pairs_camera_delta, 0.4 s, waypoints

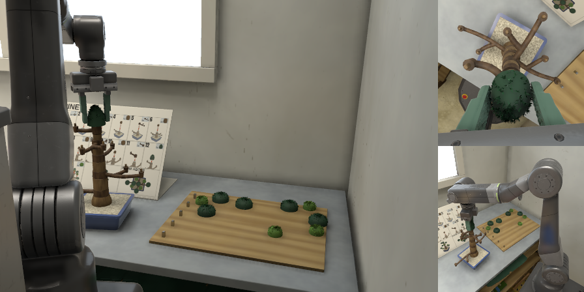R -328 -75 1101, -2 96 29, 88 -12 46, 47. Base. Camera 555, 2 -96 -29

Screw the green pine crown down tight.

position x=+0 y=+0 z=+0 rotation rx=+0.0 ry=-0.1 rz=+0.0 grip=+15 | base forward=+0 left=+0 turn_left=+0.0
